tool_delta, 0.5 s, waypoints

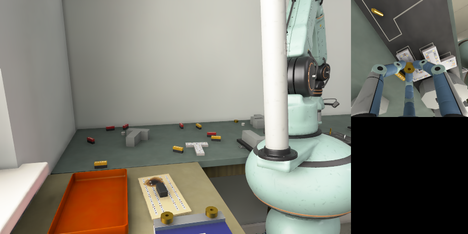R 601 331 1068, 0 100 0, -72 0 -69, 19, tips 0 -17 147, 14 9 146, -16 8 147. Base. Camera 381, 0 25 97, 100 0 0

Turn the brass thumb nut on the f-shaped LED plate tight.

R499500498500500414514t500492500i507504500m493504500 B500500500
